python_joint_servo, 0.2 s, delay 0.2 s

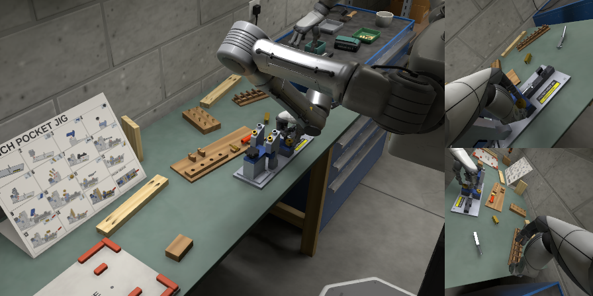R joints 59 88 -66 98 120 -49 -44, 609 -457 1057, 0 0 -100, 57 82 0, 51, tips 13 17 134, 25 85 136, 7 85 135, -11 44 71. L joints 96 20 -126 126 22 -67 137, 460 -64 920, 0 0 -100, -94 33 0, 12, tips 15 -31 134, 16 -71 136, 7 -47 80, -11 -43 71. Torso joints 814. Base. Camera -51 1103 1806, 45 -67 -59, -83 -55 0
right.servo_j([1.032, 1.538, -1.153, 1.704, 2.101, -0.856, -0.767])
right.gripper.move(0.051)
right.move_thumb(0.013, 0.017, 0.134)
right.move_index(0.025, 0.085, 0.136)
right.move_middle(0.007, 0.085, 0.135)
right.move_ring(-0.011, 0.044, 0.071)
left.servo_j([1.683, 0.355, -2.206, 2.195, 0.378, -1.172, 2.397])
left.gripper.move(0.012)
left.move_thumb(0.015, -0.031, 0.134)
left.move_index(0.016, -0.071, 0.136)
left.move_middle(0.007, -0.047, 0.080)
left.move_ring(-0.011, -0.043, 0.071)
torso.move(0.814)
base.move(0.000, 0.000, 0.000)

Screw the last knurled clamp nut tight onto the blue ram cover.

right.servo_j([1.034, 1.538, -1.153, 1.704, 2.100, -0.858, -0.765])
right.move_thumb(0.013, 0.016, 0.134)
left.servo_j([1.698, 0.455, -2.279, 2.128, 0.088, -0.793, 2.126])
left.gripper.move(0.000)
left.move_thumb(0.016, -0.041, 0.131)
left.move_index(0.018, -0.057, 0.132)
left.move_middle(0.007, -0.047, 0.077)
left.move_ring(-0.011, -0.044, 0.069)
torso.move(0.813)
